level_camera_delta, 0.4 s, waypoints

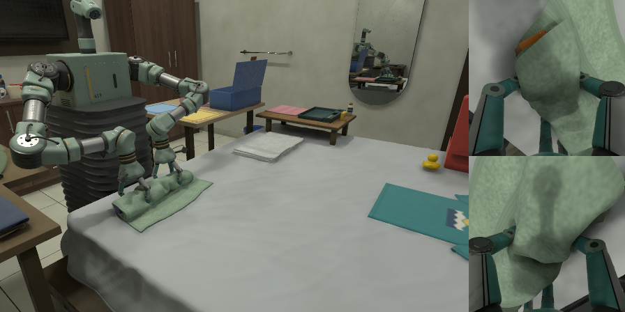R -369 572 994, 15 98 -8, -84 17 51, 71, tips 0 -53 146, 23 14 144, -42 28 146. L -276 572 1146, 15 98 -9, 84 -18 -51, 67, tips 0 51 146, 29 -19 145, -32 -22 146. Base. Camera 597, 0 37 93, 100 0 0

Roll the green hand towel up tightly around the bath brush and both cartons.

R493493502509500516483t500511499i495497498m514489498 L495494503509500516482t500488499i492507498m510509498 B500500500
